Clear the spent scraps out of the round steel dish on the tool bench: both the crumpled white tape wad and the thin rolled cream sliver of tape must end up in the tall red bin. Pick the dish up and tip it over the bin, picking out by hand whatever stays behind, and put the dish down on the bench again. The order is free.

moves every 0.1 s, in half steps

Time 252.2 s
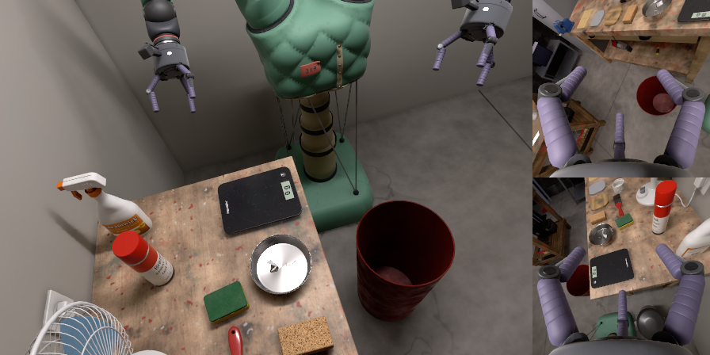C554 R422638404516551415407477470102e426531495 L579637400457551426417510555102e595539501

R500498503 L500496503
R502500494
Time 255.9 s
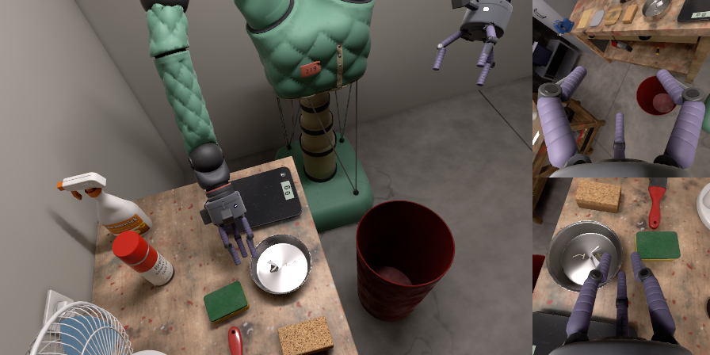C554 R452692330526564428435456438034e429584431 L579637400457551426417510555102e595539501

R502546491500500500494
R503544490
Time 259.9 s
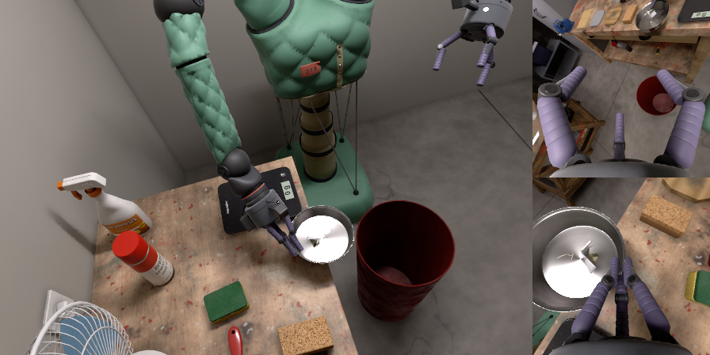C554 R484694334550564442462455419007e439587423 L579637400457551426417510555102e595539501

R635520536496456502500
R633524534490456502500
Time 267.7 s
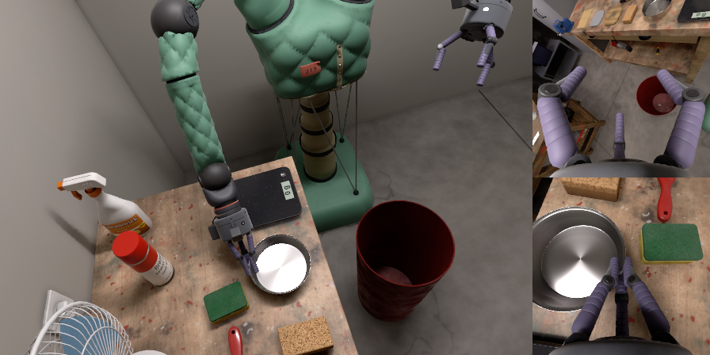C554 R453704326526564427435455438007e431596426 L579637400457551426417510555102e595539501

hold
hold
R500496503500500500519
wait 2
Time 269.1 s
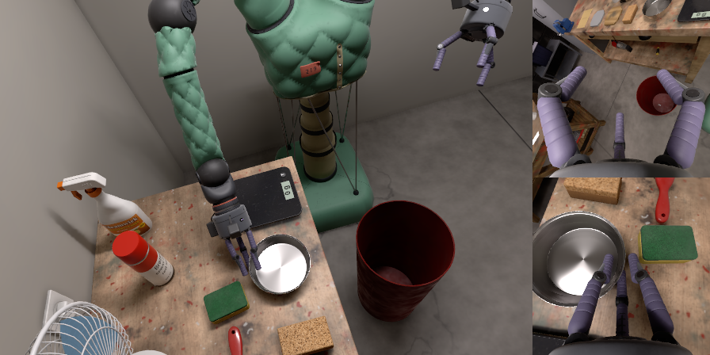C554 R453701327526564428435456438026e431594427 L579637400457551426417510555102e595539501

R490424533500500500532
R485414548
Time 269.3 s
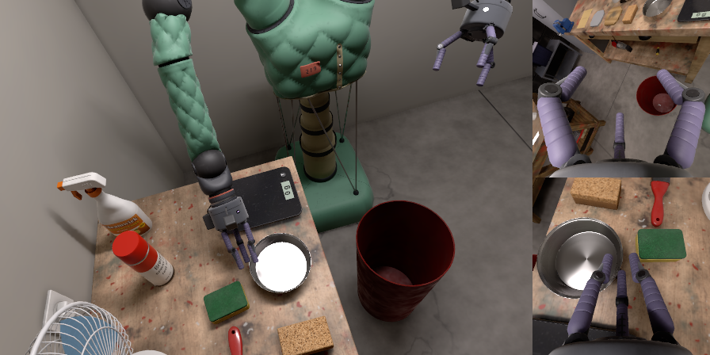C554 R452693330525564427435456438034e430588429 L579637400457551426417510555102e595539501

R482410558500500500536
R478412566
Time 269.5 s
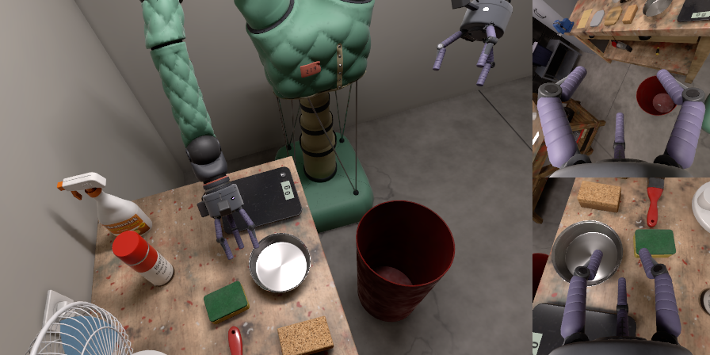C554 R450686335525564427435456438065e428581433 L579637400457551426417510555102e595539501

R481424560
R485444548
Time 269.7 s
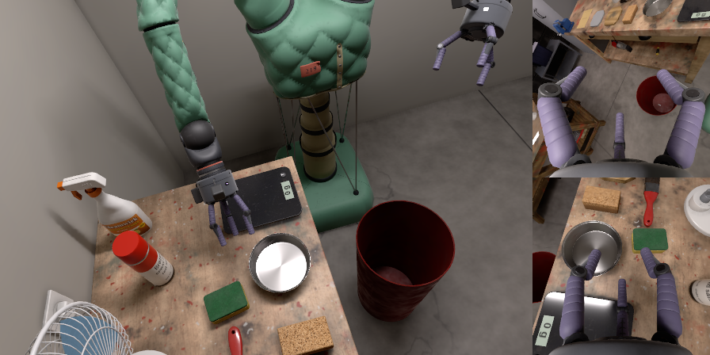C554 R448679340525564427435455438065e427573438 L579637400457551426417510555102e595539501

R493464530
R497482516
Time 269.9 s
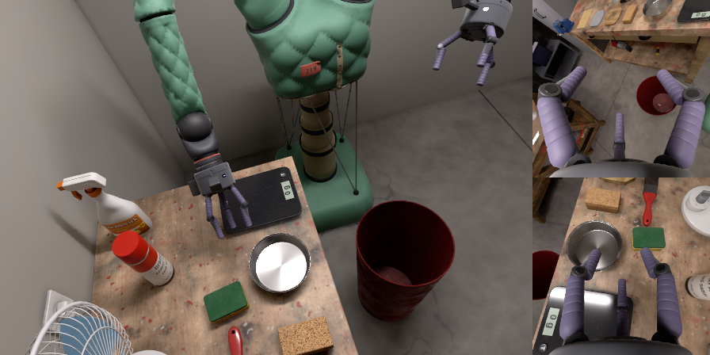C554 R448677343525564427435456438065e426570441 L579637400457551426417510555102e595539501

hold
hold
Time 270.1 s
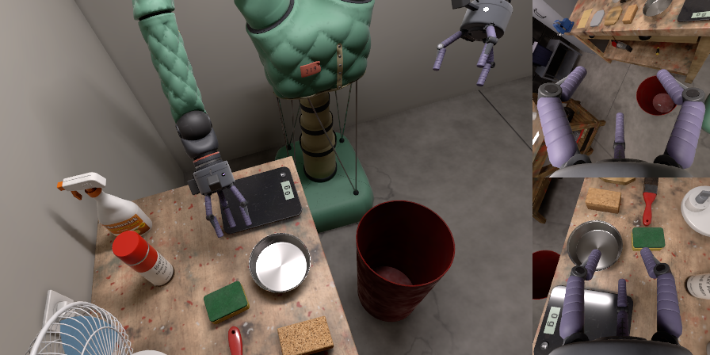C554 R448677343525564427435456438065e426569441 L579637400457551426417510555102e595539501

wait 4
R502498504
hold
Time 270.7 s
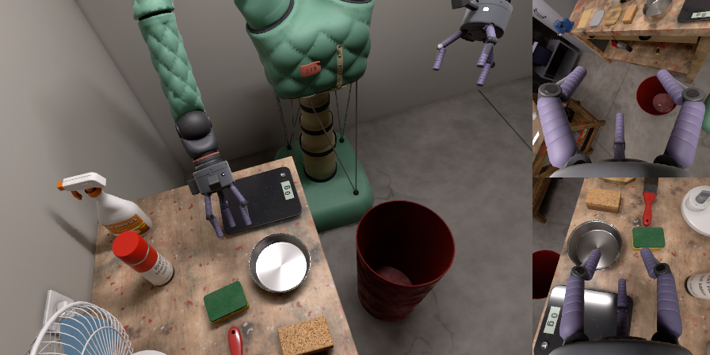C554 R448677343526564428435456438065e426569441 L579637400457551426417510555102e595539501

hold
hold
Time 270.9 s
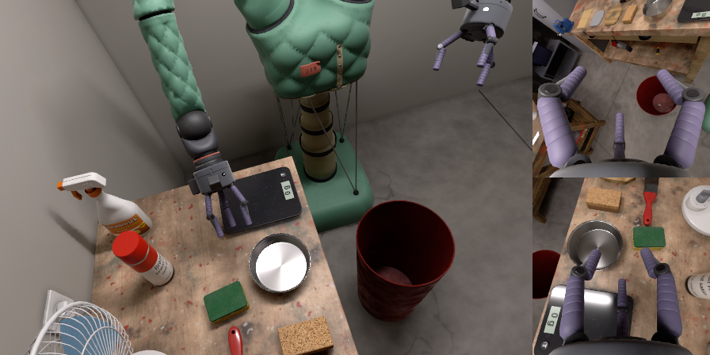C554 R448677343526564428435456438065e426569441 L579637400457551426417510555102e595539501

hold
hold
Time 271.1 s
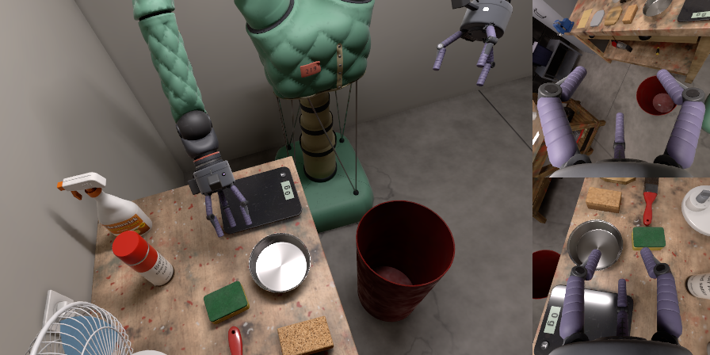C554 R448677343526564428435456438065e426569441 L579637400457551426417510555102e595539501

hold
hold
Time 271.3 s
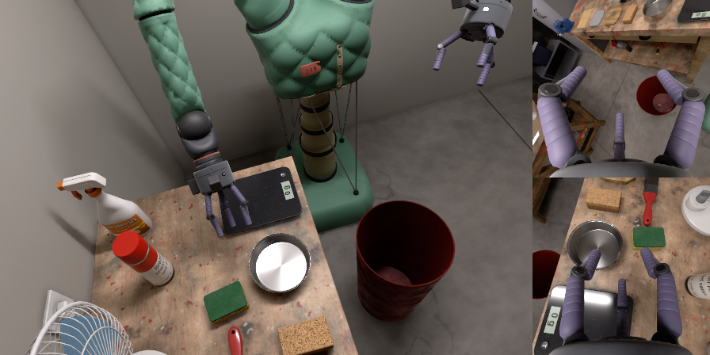C554 R448677343526564428435456438065e426569441 L579637400457551426417510555102e595539501

hold
hold
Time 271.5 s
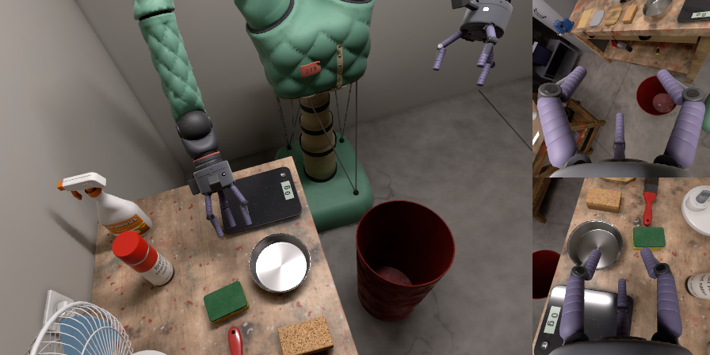C554 R448677343526564428435456438065e426569441 L579637400457551426417510555102e595539501

done
